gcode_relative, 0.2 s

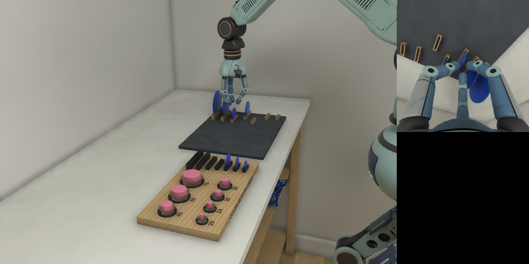R 517 -162 87, -1 1 -100, 100 0 -1, 17, tips 0 -16 147, 14 8 147, -15 8 147. Base. Camera 122 1093 504, 36 -85 -38, -93 -38 -4

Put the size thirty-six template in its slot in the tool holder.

G91 G1 X1.5 Y-4.1 Z-7.5 A0.1 B-0.1 C0.0 S17.2
